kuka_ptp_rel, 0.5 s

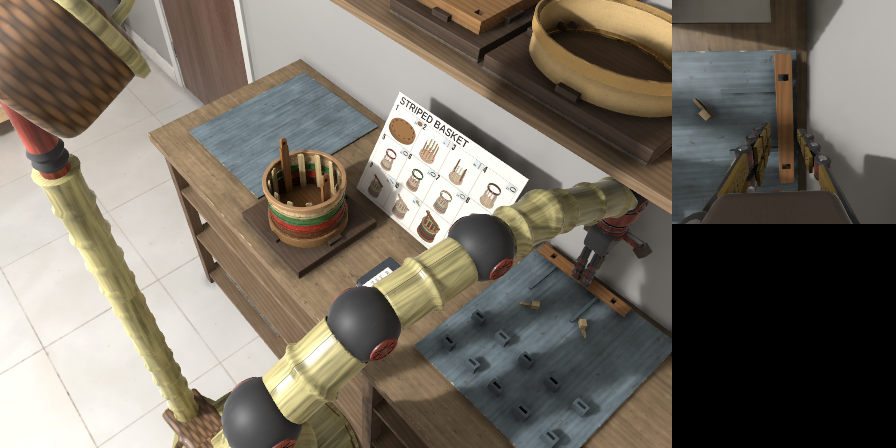R joints 13 58 13 39 1 65 -98, 854 -189 75, 7 0 -100, 99 -10 7, 43. Torso joints 205. Base. Camera -114 -358 1223, 44 47 -77, 71 -71 -3

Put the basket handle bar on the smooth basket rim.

PTP_REL {A1 0.06, A2 1.29, A3 -0.50, A4 -1.11, A5 -0.01, A6 0.34, A7 -0.05}
